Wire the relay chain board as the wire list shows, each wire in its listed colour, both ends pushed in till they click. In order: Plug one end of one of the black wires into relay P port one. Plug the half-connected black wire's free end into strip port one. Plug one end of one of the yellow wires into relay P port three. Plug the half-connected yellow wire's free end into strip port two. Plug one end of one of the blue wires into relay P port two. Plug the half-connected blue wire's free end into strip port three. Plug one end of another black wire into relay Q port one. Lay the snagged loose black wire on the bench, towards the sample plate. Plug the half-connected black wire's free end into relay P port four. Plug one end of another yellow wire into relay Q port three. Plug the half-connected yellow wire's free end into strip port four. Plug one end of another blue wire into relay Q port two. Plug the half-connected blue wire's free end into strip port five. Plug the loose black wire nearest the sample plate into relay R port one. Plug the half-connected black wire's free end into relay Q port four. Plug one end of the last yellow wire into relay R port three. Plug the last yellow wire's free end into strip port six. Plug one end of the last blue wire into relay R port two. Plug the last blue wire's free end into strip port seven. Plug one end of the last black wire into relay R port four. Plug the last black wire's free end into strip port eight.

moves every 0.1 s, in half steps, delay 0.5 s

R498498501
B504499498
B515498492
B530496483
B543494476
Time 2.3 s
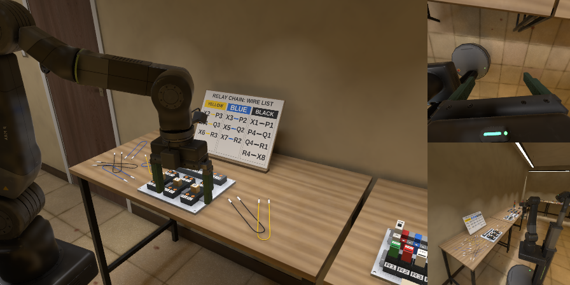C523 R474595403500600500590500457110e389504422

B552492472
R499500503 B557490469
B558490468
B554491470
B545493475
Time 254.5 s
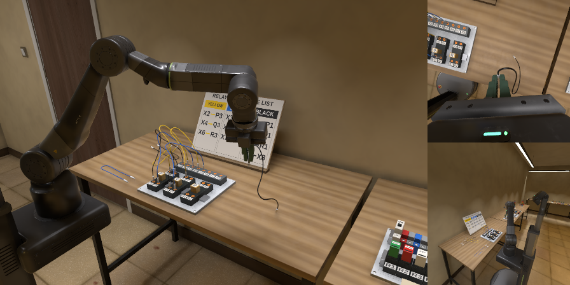C523 R514613472510593535596500471005e424527480

R400546565522500494500
R400538565518498496500
R402532564514498496500
R413532559508500498500
R430540549504500500500
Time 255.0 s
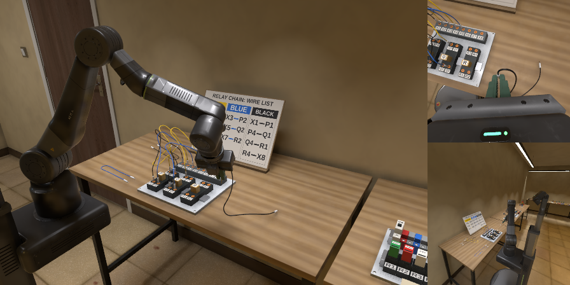C523 R490632488517583553596500470005e415520480

R454546533
R476546516
R489534505
R496514502
R498502501
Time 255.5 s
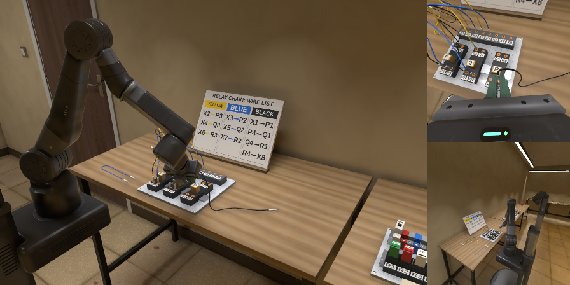C523 R467643504519576562596500470005e410517483

hold
hold
hold
hold
R500504500
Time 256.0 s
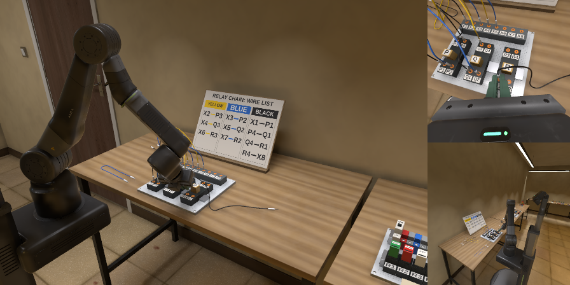C523 R464650506519576562596500471005e415520483

R499510498
R499510498
R498508501
R498510501
R498510501
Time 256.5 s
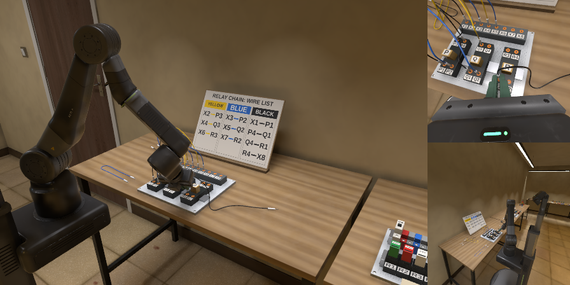C523 R464651506519576562596500471005e415520483

hold
hold
hold
R498508501
R498516501
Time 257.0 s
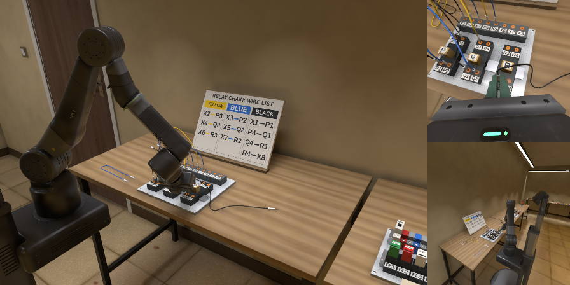C523 R464653506519576562596501471005e418522482

R498518501
R498520501
R498520501
R498516501
hold
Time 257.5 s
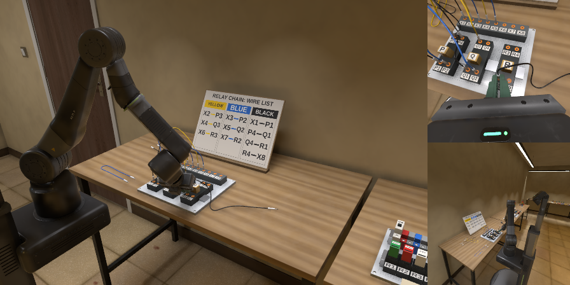C523 R464654506519576563596500471005e419523482

hold
hold
hold
hold
R498508501
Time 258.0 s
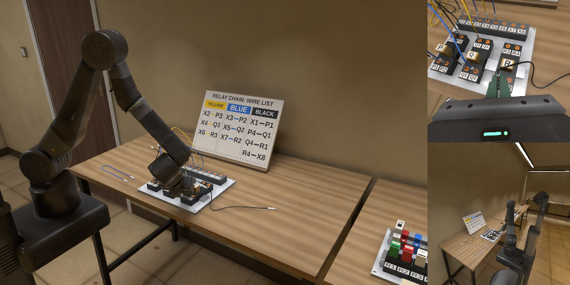C523 R464656506519575564596500471005e420524481

R498504501
R498500501
R498496501
hold
hold
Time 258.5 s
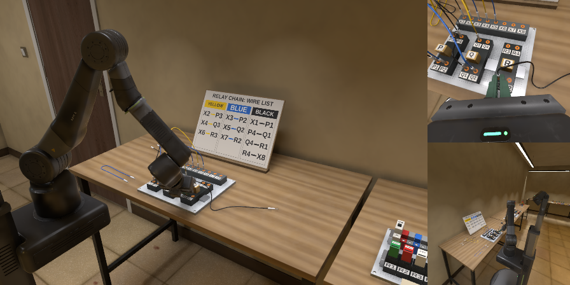C523 R464656506519575563596500471005e420524481

R498498501500500500510
R498500501
hold
hold
hold
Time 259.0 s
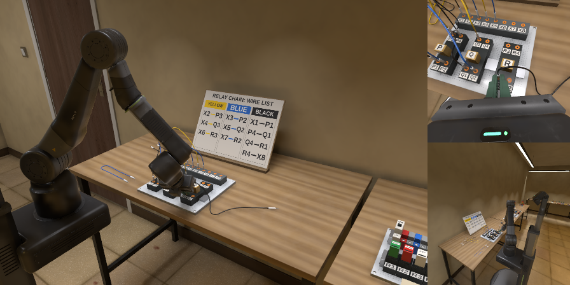C523 R464656506519576562596500471005e419523482

hold
hold
hold
R497478493
R498454486497498499515
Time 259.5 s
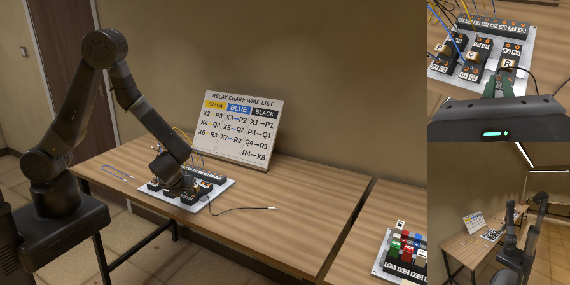C523 R464656506518576562596501471015e420523482

R507436486489490501500
R521434492478478504500
R529444504468468506500
R532460511461462505500
R535472517457460503500
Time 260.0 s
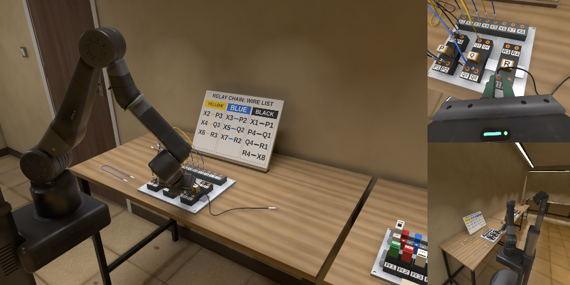C523 R464651504518577561596500471015e415520482

R535476519455458499500
R535478519455458495500
R534478519458458491500
R534478519459460488500
R536478520460460486500
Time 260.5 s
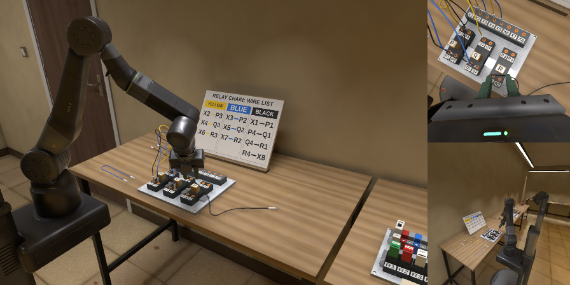C523 R471638505500592538600500500030e408515493

R541476525460460481500
R541476525465462481500
R524484517479476488500
R507494506
hold
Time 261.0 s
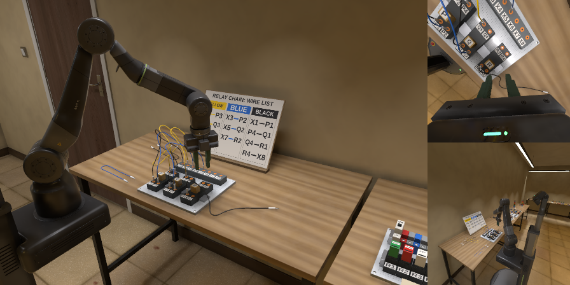C523 R482632510501600499592500539030e408517506

hold
hold
hold
R496498497
hold
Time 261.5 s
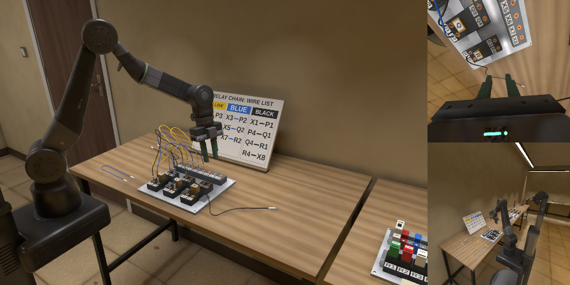C523 R488629514511598483584500555030e407517511

hold
R496500500
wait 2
R517508490493492494500
R539520479486484489496
R557530471481474483500
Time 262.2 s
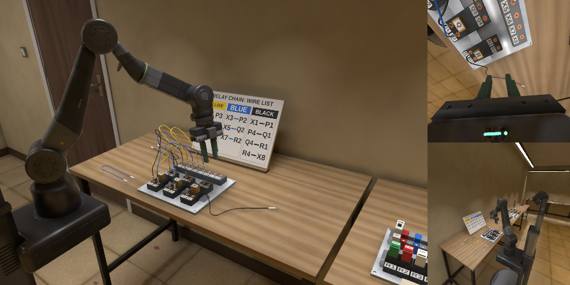C523 R487629514511598483584500555030e407517511

R566532467475466476500
R563530466475464474500
R557528471476464474500
R547522478482468475500
R536518483485474478500
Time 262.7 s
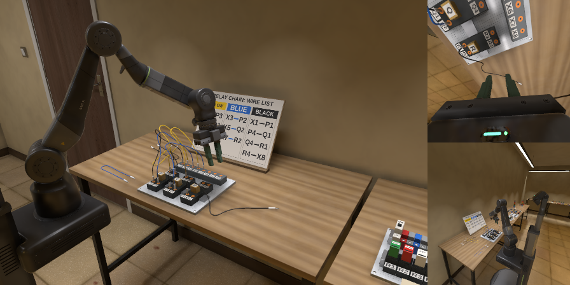C523 R495633510520595476577500564026e412520512

R531514485489478481500
R526514485491480482500
R523512487492482484500
R521512488493484486500
R523510489496486486500
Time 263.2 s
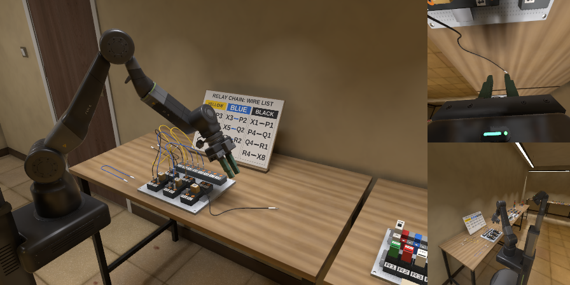C523 R510640503548582468555500584026e420526511

R524510486496486486500
R524512486496484486500
R526514485496484486500
R531516485495484485500
R534518484496486486500
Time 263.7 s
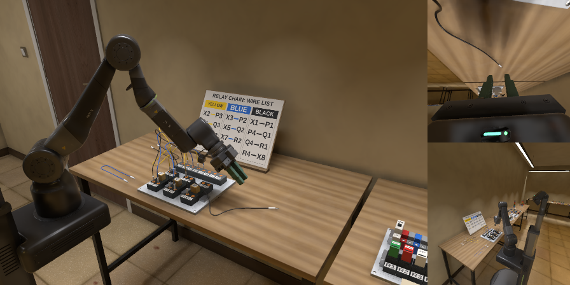C523 R517644499563572471541500591026e427530504

R537518480498490490500
R536518478
R521512488499496498500
R505502497
hold
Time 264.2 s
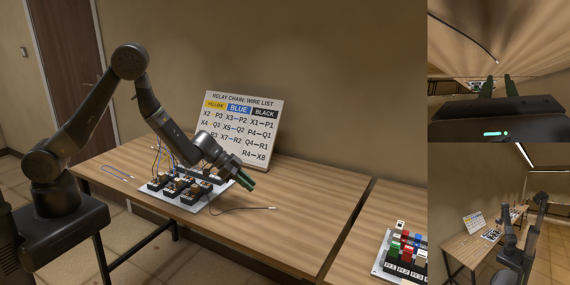C523 R525649495575562478529500596026e434536494

hold
hold
hold
R500496500
hold
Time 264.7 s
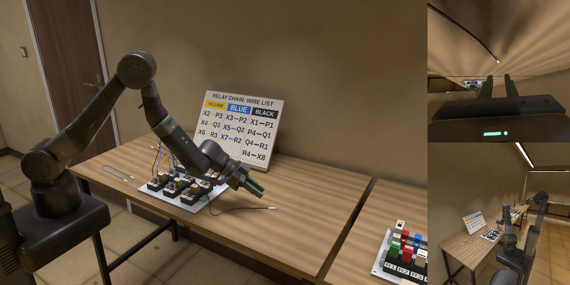C523 R531652492577560480526500597026e437540491

hold
R498498501
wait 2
R514516496501502497495
R526534490500504496500
R532544487498502496500
R527540492498502496500
R517534494
R507526497
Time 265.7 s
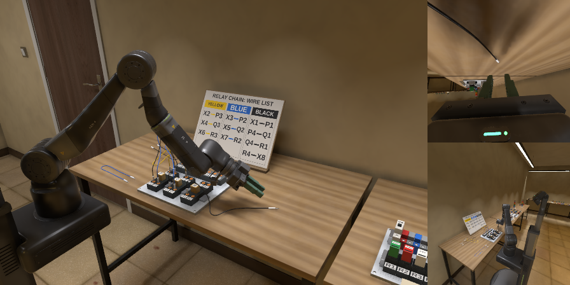C523 R531652492577560480526500597026e439541491

R501518497
R499510498
hold
hold
R497500499500500500480
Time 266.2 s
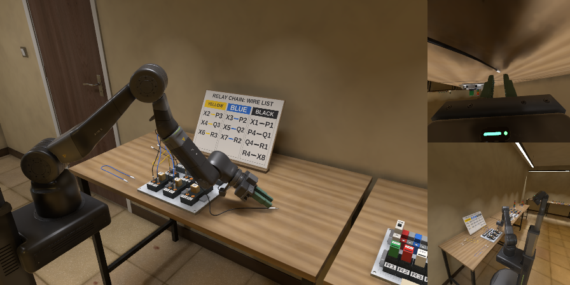C523 R539663490578558477528500596021e446552490

hold
hold
R499500503
hold
hold
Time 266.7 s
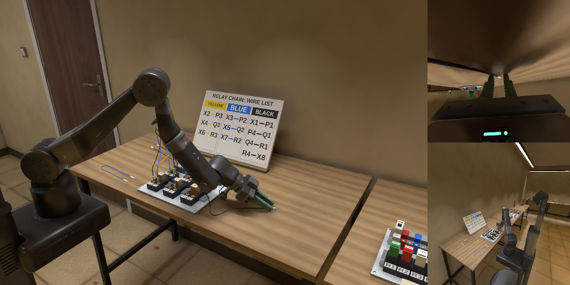C523 R539665490579558477528500596021e447553490

R498496501
R498488501
R498476501
R498464501
R497468499
R497484499
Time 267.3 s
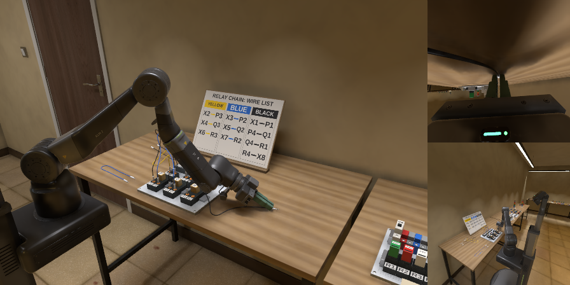C523 R539665490578558477528500596005e447553490

hold
hold
R487474506500502500500
R477450513502502504500
R472444516503504512500
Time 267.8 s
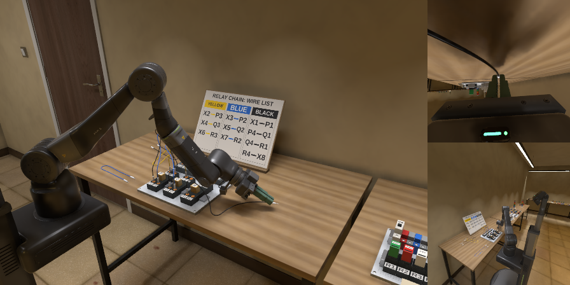C523 R539659490578558478528500596005e444549490

R474452515505506515500
R476462514505506515500
R477470513505506515500
R479474512505506515500
R478476510504506514500
R479476508503506512500
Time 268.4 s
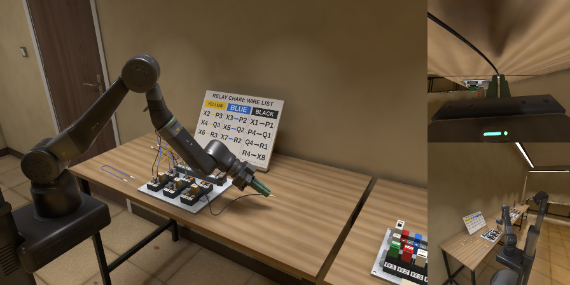C523 R535650493574563477530500595005e437539494

R478480510504506514500
R475482512505506515500
R470484516506508517500
R467482518508510521500
R459484522510510526500
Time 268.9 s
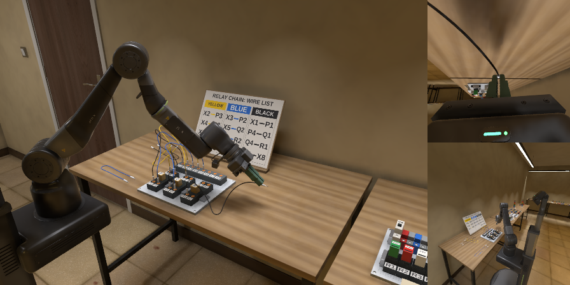C523 R529643496564573477535499594005e430533502

R446486530515512533500
R434488538522516541500
R424494545525518548500
R418502547528518551500
R415504549530520550500
